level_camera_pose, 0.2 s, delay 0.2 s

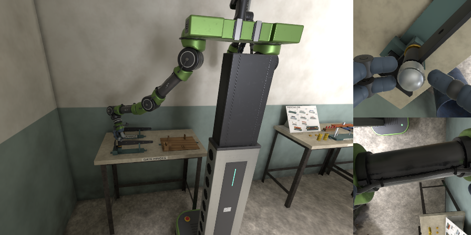R 469 -41 1213, 0 100 0, -18 0 98, 126, tips 0 -75 146, 12 74 147, -12 74 147. L -414 635 1139, -6 100 5, 74 8 -67, 31, tips 0 25 129, 12 -23 131, -12 -24 131. Base. Camera 1584, 2 35 94, 100 -5 0
R617490553500600500482500598126t500500500i500500500m500500500 L396659535494600505574508433031t500500500i500500500m500500500 B500500500

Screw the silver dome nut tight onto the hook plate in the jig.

L396659535493600498597507522030i500501500
